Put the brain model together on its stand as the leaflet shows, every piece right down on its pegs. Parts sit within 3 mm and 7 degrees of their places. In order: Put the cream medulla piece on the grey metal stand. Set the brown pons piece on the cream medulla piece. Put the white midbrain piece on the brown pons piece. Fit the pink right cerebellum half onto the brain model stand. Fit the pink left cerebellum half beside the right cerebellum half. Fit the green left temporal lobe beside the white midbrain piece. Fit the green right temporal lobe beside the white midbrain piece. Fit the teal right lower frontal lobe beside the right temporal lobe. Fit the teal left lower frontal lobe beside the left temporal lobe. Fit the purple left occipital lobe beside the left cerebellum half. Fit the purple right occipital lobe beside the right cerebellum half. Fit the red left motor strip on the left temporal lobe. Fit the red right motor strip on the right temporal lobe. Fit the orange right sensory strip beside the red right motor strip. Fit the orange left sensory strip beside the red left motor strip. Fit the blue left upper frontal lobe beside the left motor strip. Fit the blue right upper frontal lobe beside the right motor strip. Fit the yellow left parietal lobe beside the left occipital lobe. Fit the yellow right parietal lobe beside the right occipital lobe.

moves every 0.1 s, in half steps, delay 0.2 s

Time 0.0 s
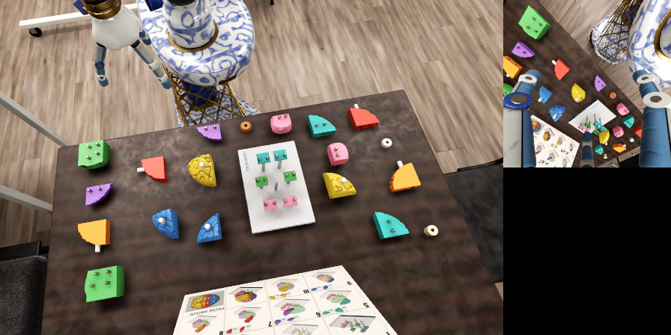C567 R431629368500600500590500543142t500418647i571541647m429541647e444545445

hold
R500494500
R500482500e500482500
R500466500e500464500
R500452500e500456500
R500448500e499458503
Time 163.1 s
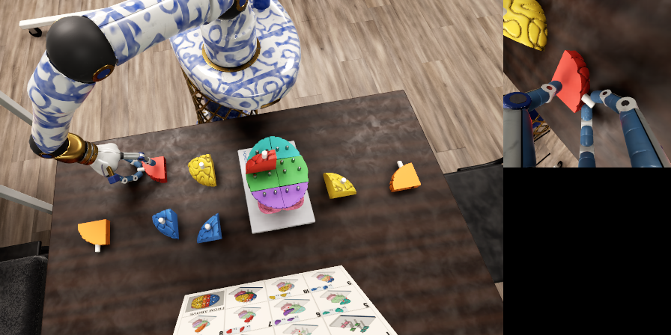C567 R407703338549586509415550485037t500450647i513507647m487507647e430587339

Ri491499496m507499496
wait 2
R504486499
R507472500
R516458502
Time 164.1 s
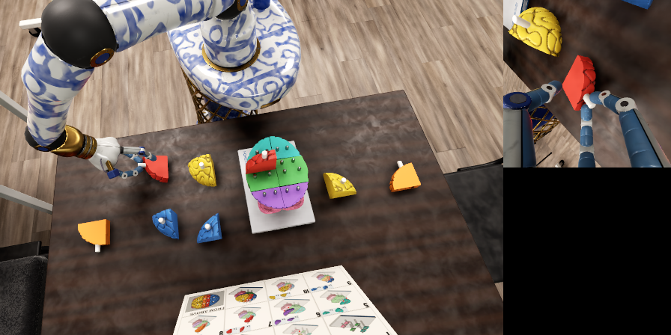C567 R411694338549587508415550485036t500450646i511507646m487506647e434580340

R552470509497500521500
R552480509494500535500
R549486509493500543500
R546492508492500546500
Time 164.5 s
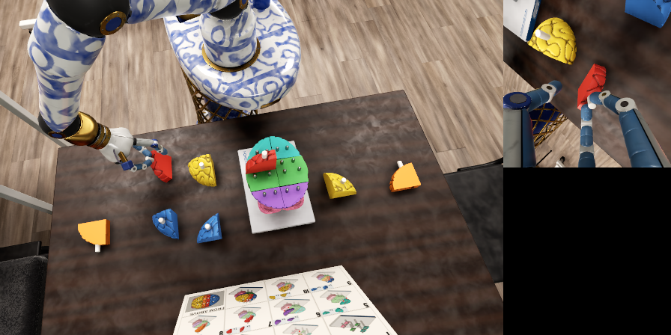C567 R421687340539592506409539484036t500450646i511507646m487506647e444566341

R539496508494500545500e576446524
R528498506494500535500e553466518
R518498505495500522500
R509502503499500510500
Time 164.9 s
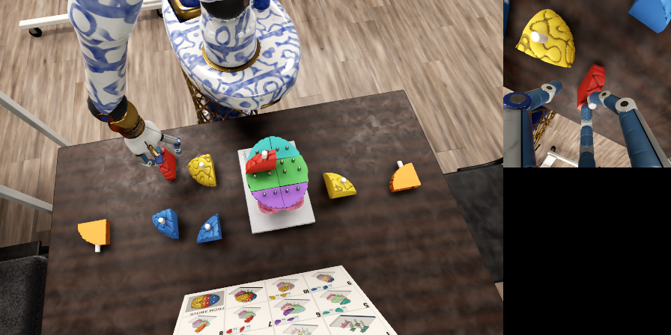C567 R429686341507600501402507483036t500450646i511507646m487506647e461552346

R503504501
hold
hold
R500500500
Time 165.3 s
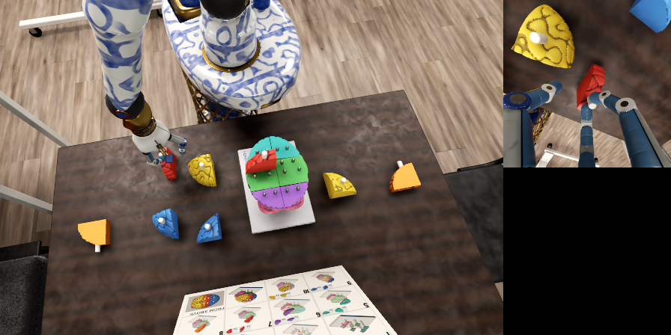C567 R430686342500600500401500483036t500450646i511507646m487506647e465549348

hold
Rt500511500i510506500m490506500
Rt500522501i509505499m492505499
Rt500521500m491505498
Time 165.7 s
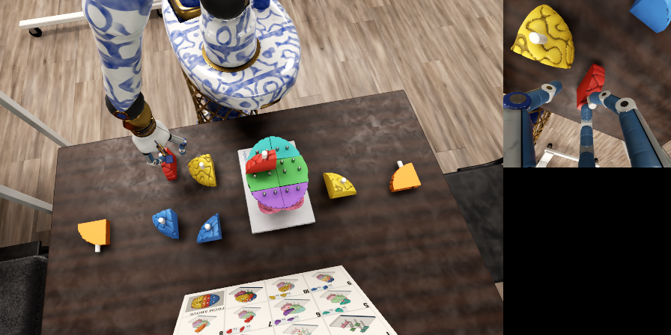C567 R430686342500600500401500483036t500450646i511507646m487506647e465550347

R500500500t500515500i510505500m491505500
Ri506503501m496503501
Ri503501501
Rm501500501
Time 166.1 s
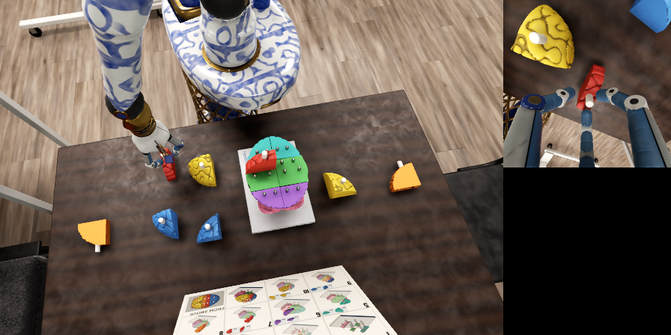C567 R430686342500600500401500483038t500473647i523514646m476513646e465550347

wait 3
R497500499500498500500
R494502499500494500500
R493502500500494500500
R494502502500496500500
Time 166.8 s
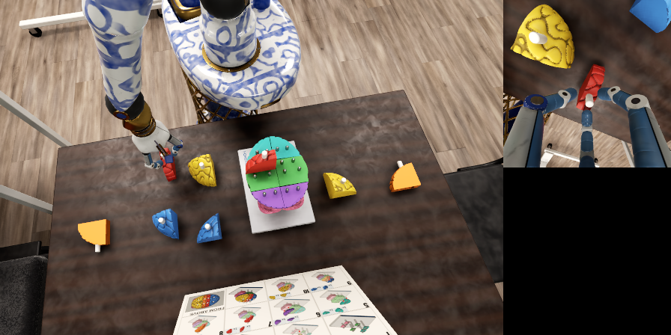C567 R430686342500600500402500483037t500474647i523513646m477513647e464550347

hold
R500500500
hold
hold
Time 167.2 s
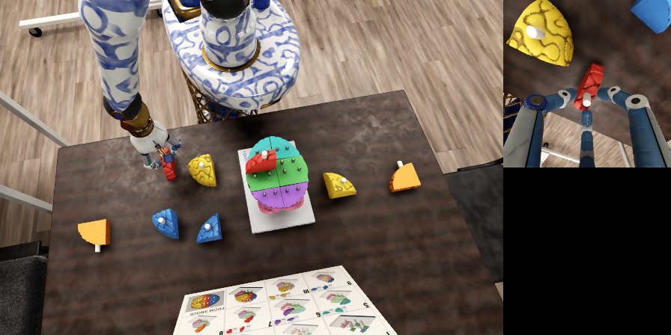C567 R429687342500600500402500479037t500474647i523513646m477513647e463550347

R500500500t500504500i498499500m502499500
Rt500506500i496498500m504498500
Rm504498500
Rt500506500i496498500m504498500
Rt500506500i496498500m504498500
Rt500506500i496498500m504498500
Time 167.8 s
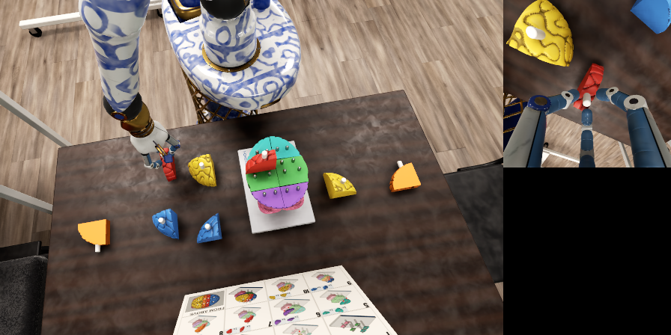C567 R429687342500600500402500479029t500479647i520512647m480512647e463550347

Rt500506500i496497500m504498500
Rt500506500i496497500m504497500
Rt500506500i496497500m504497500
Rt500506500i496498500m505497500
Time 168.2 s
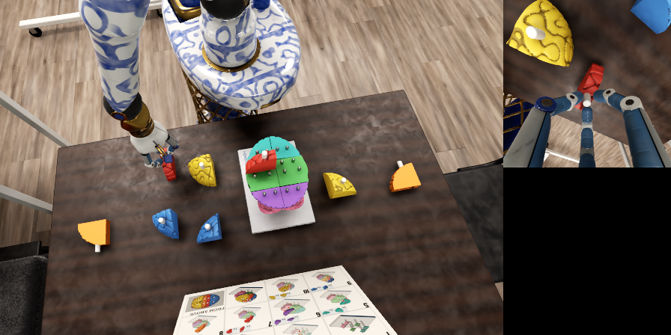C567 R429687342500600500402500479018t500486647i516510647m484509647e463550347

Rt500506500i495498500m505498500
Rt500500499i495498500m501500499
Rt500505497i495497497m506496497
Rt500511494i488493492m514492492
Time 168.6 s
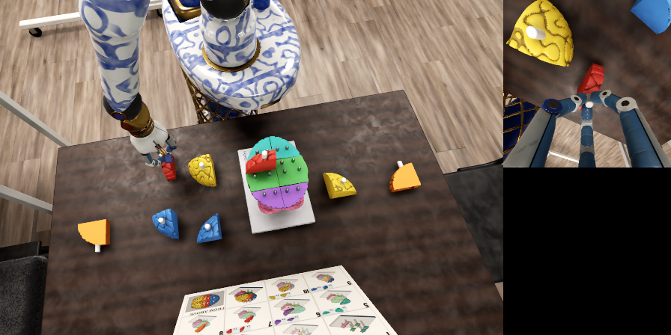C567 R429687342500600500402500479009t500492648i512507647m487508648e463550347

Rt500514493i486492490m517490490
hold
R500496500t500511494
R500486500
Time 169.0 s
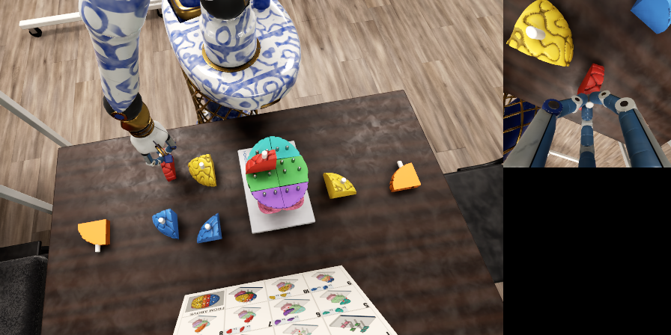C567 R429687342500600500402500479006t500493647i511506646m488507647e463550347

R504470499500498500500
R516450495498490501500
R531432489501482502500i486492492
R554424481500472500500t500513492i484491490m518489488
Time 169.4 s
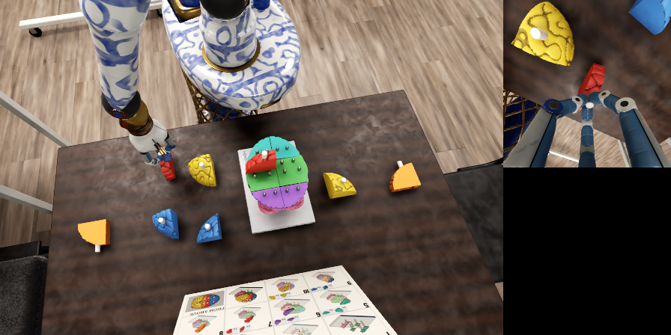C567 R429684342500600500402500479006t500493646i511506646m488507647e466548349

R576422474500464500500t500515491i482490488m520488486
R588420473502456499500i481490488m521487486
R593418474502454499500i481490487
R593418477502454499500
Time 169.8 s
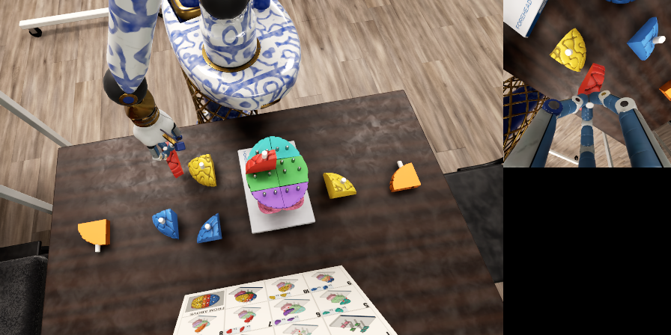C567 R440668338499600499408499460006t500493646i511506646m488507646e480538361

R594418479502452499500
R595420480502452499500
R594420483502452499500
R589422487502454499500
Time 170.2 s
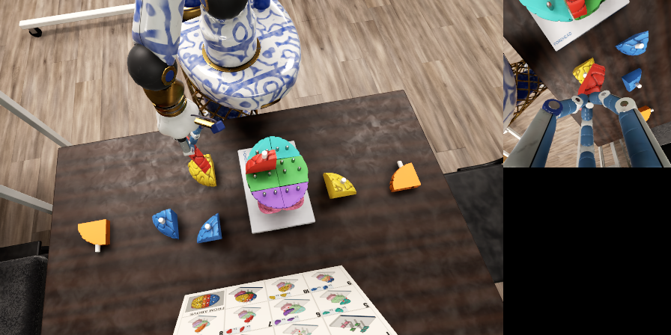C567 R459651332500600499427499432006t500493646i511506646m488507646e486529382

R585430492500458500500
R590452491500456500500
R597474494502452499500
R608486496502448499500
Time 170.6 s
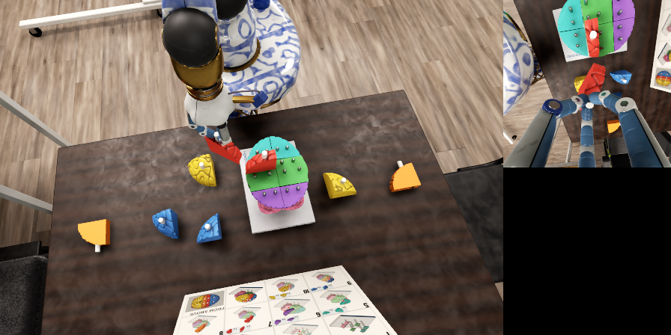C567 R478635329499600499453499412005t500493646i511506646m488507646e477527397

R614490499501446497500
R606500502501448497500
R593512503501454497500
R573534505499466498500
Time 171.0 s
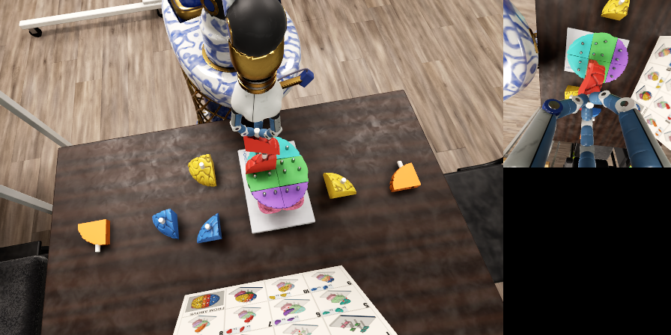C567 R500631328499600500489500401005t500493646i511506646m488507646e482527396

R551556505499476498500
R527568501501486497500
R509566499
R500548500
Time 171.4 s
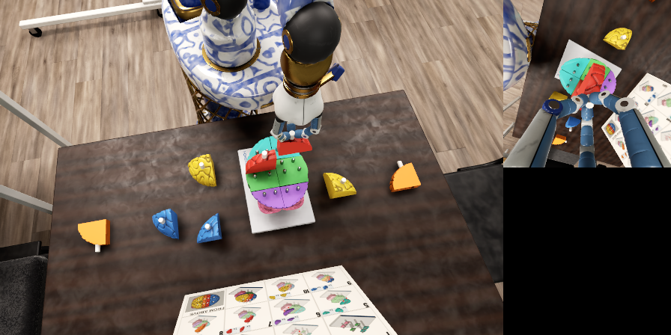C567 R516638329499600500515500401005t500493646i511506646m488507646e492528391

R498528501
R500512500i481491488
R500504500
hold
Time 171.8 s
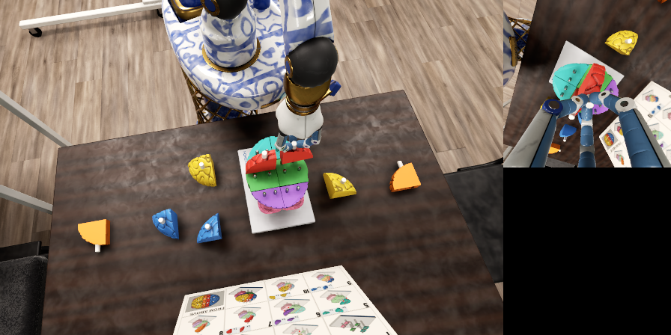C567 R517649329500600500518500402005t500493646i511506646m488507646e499530386

hold
hold
R494502499498500501500
R488504500498502501500
R487506502498502501500
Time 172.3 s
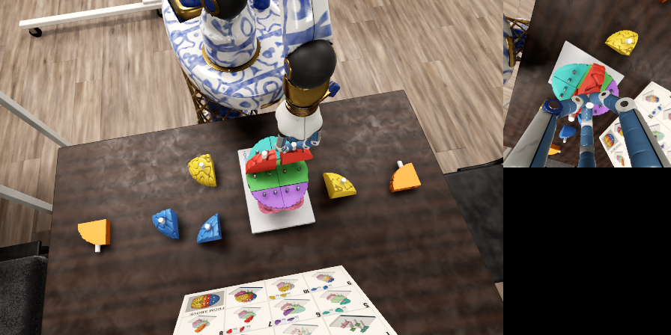C567 R517649329500600500517500402006t500494646i511506646m488507646e499530385

R488506500
R494508499
R499512498m522488485e515506497
R500518500
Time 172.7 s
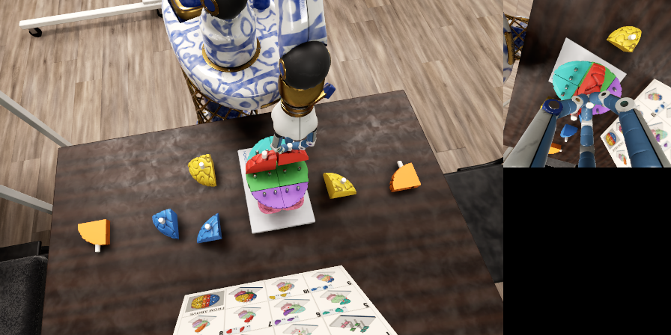C567 R515651329500600499517499401006t500494646i511506646m488507646e499530385

R499520503
R498518501
R500514500
R500508500
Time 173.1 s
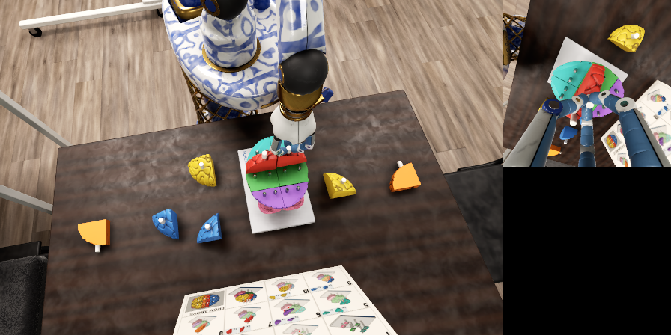C567 R515654329499600499517499401005t500494646i511506646m488507646e502532384

hold
hold
hold
hold
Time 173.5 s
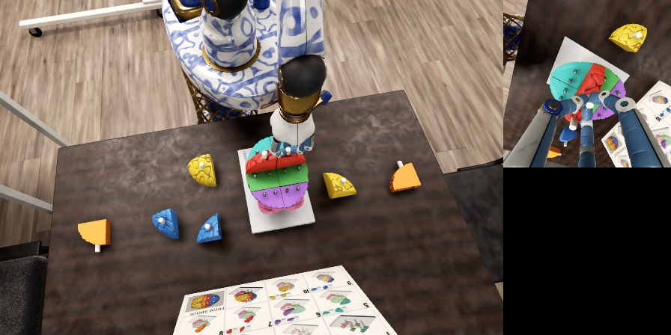C567 R515656329500600499517499401005t500494646i511506646m488507646e503532383

Rt500507497i489496495m511494494
Rt500500499i499500500m501500500
R502500499t500499500i501500500m499500500
R502498499t500499500i501501500m499501500
R500496500t500498500i501501500m499501500
R499494498t500498499i502501499m498501499
R500488500t500489499i507504499m494504499
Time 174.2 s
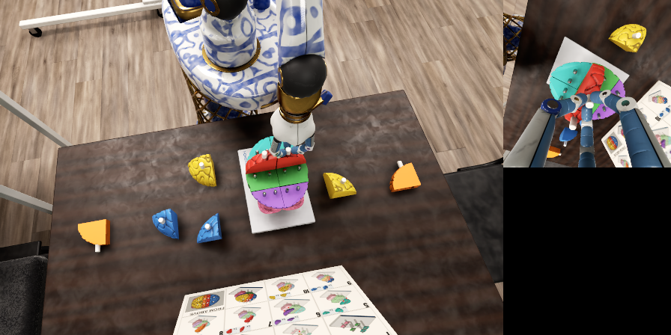C567 R515656329500600499517499401010t500491647i513507646m486508647e503532383

R500476500t500490500i507504500m495503500
R506452501498494501500i505503501m497502501
R514432503497484499500i501501501m500500501
R534436508494464499500i498499500
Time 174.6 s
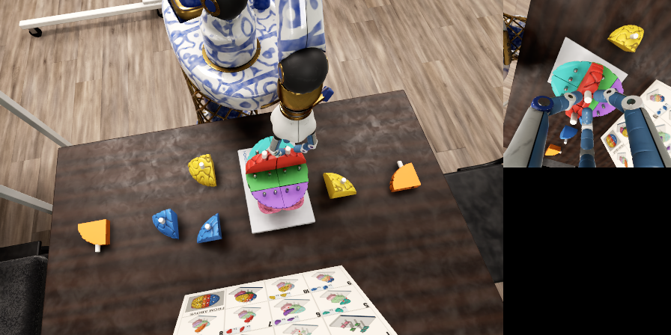C567 R515652329500600499517499401024t500482646i518510646m482511646e501531385

R554454510491446501500i498499500
R565484512489434502500
R568508513488430503500
R568530513489428505500
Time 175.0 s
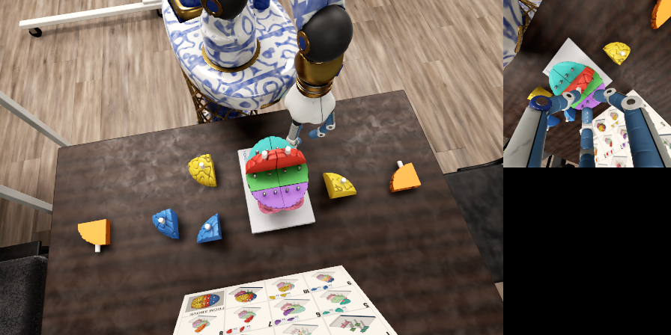C567 R524640330501600493546494411024t500480646i518510646m482511647e493528392

R568544513487428506500
R570550511487430506500
R569550514486430507500
R568550513487430509500
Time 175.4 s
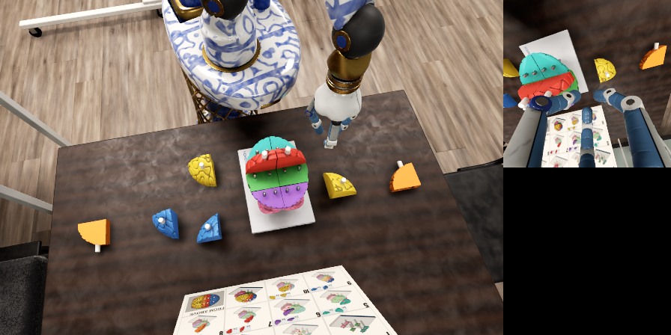C567 R538647333502599485585491448024t500480646i517510646m482510647e500530391

R566550514486430512500
R568550513486430512500
R568550513484430513500
R568550513486432514500
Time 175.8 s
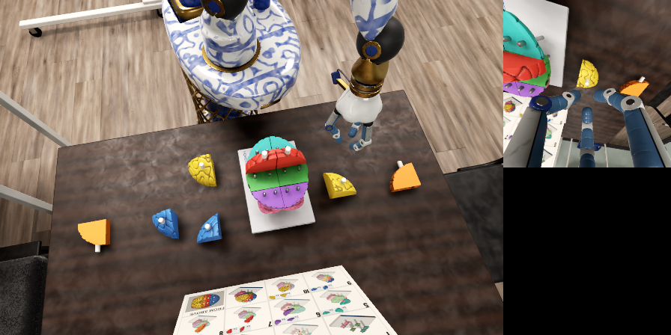C567 R553658335503597477600496497024t500480646i517510646m482510647e513534388

R568550513485432517500
R568550513483432518500e573544519
R568550513483432518500e573548526
R568550513484434520500e567552525
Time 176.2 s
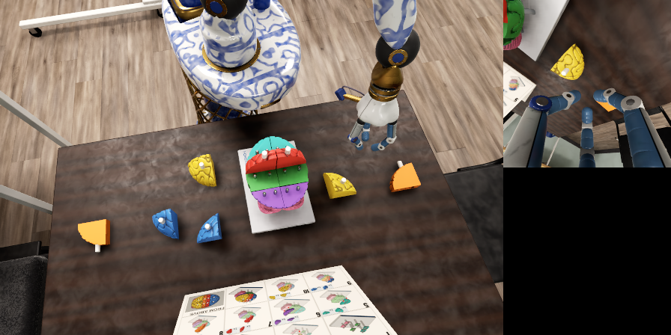C567 R568669337505595470588511546024t500480646i517510646m482510647e527542388

R568550513484434523500e563556526
R568550513482434524500e558558526
R568550513482434524500
R567550511482438524500
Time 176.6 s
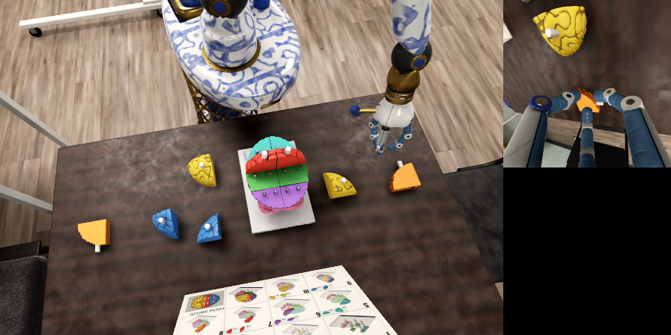C567 R582680340506592462552529580024t500480646i517510646m482510647e541553393

R564548510483440525500
R553540508484448523500
R542530506486460519500
R529520505492472513500
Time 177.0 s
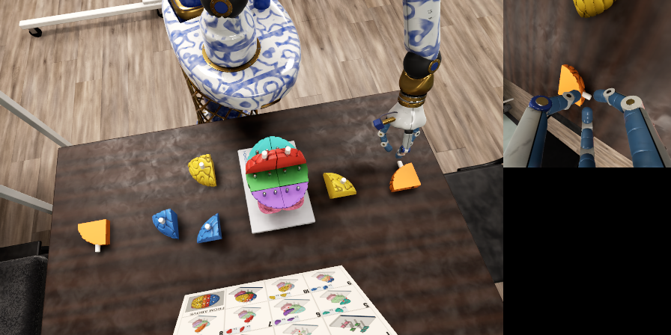C567 R596690342508589455505545589024t500480646i517510646m482510647e552566396

R518512502496482508500
R507506500497492502500
hold
hold
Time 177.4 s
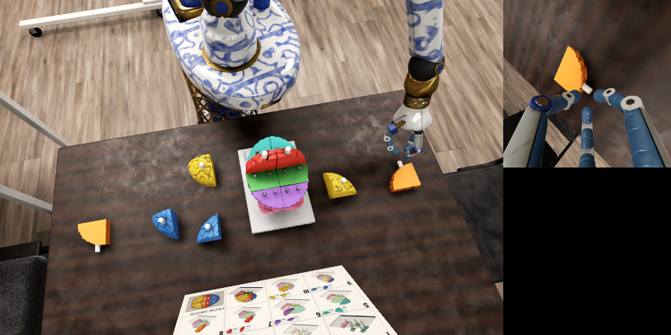C567 R602694343508587451485549586024t500480646i517510646m482510647e556573397

hold
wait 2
Rt500492500i501501500
Rt500490501
Rt500490501
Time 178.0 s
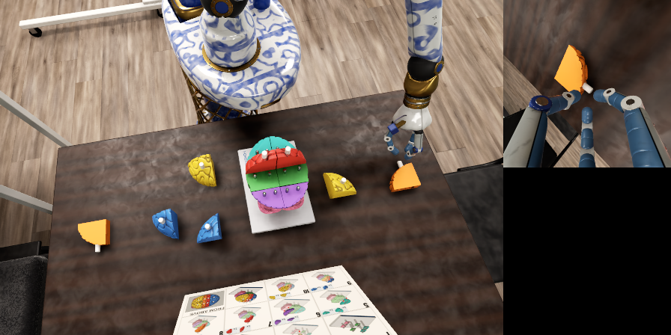C567 R602694343509587451485550585024t500480646i517510646m482510647e556573398

Rt500489501
Rt500489500
Rt500489500
Rt500489499
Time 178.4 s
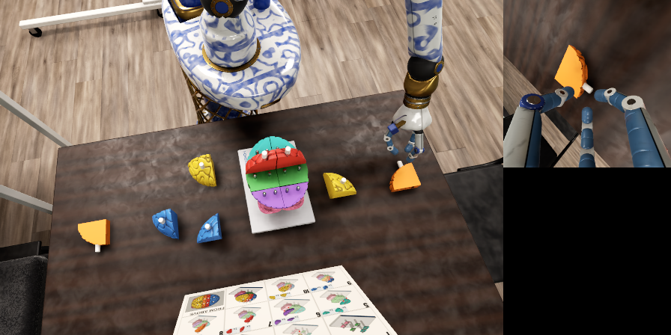C567 R602694343509587451485550585034t500467647i518511646m482510647e556573398

Rt500489499
Rt500491499
hold
hold
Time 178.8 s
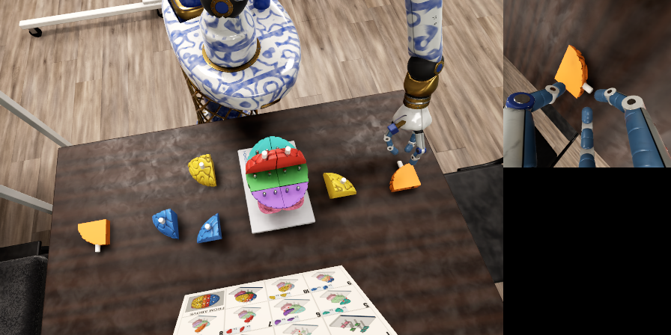C567 R602694343509587451485550585044t500452646i518511646m482510647e556573398

hold
R501510490
R500520478
R501528473
R502528477
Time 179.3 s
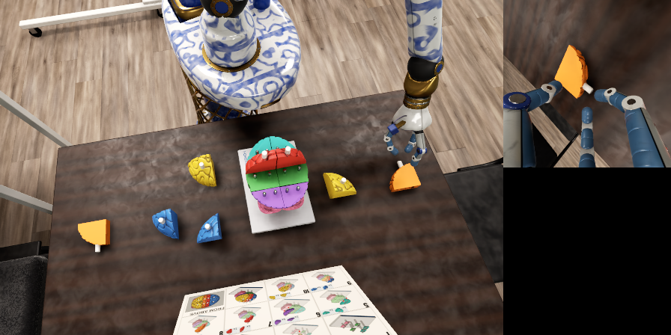C567 R602695342509587451485550585045t500450646i518511646m482510647e556574397

R503524483
R501520487
hold
hold
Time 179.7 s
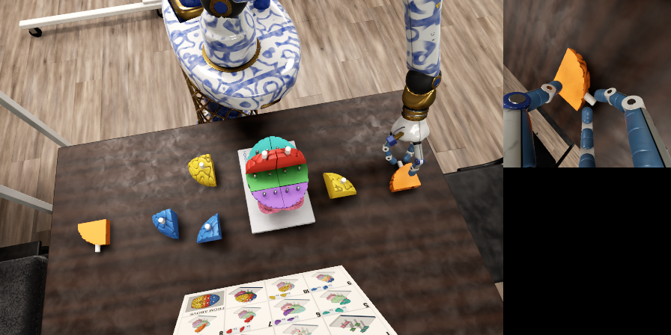C567 R603701337509587451485550585045t500450646i518511646m482510647e558579394

hold
R500500500
Ri493496500m506496499
hold
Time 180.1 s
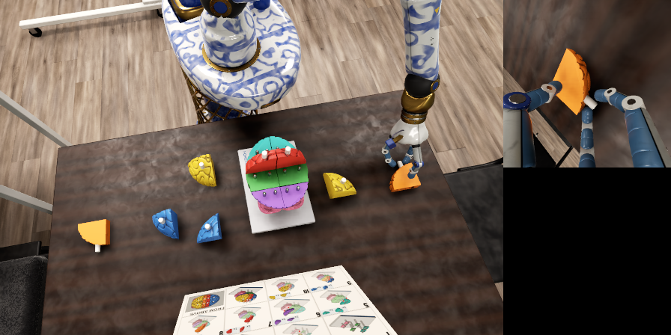C567 R603702336509587451485550585045t500450646i518511646m482510647e559581394

hold
Ri497498500
Ri497498499m504498500
Ri496498499m505498500
Ri495498499m506498500
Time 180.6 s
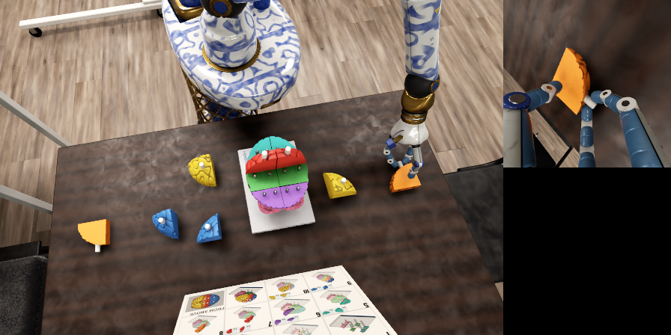C567 R603702336509587451485550585037t500450646i513507647m487507647e559581394

Ri494498498m507499498
Ri493498497
Ri492499496m507500495
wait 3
R501486497
R502472492
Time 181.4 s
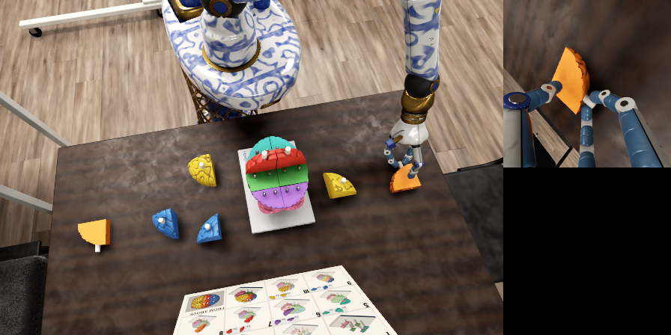C567 R603703336509587451485550585035t500450646i512506647m488506646e559581394

R503458483
R505450475
R506448465
R507454460501500502500
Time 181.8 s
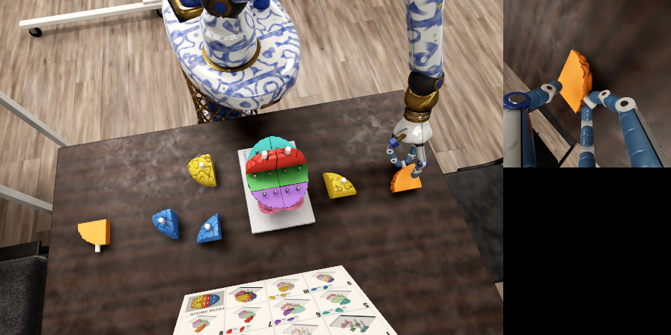C567 R603696334509587451485550585036t500450646i512506647m488507646e556575390

R509464451509500503500
R511472447521500503500
R508480447535500506500i504501501m496500502
R507486450546500508500i505501502
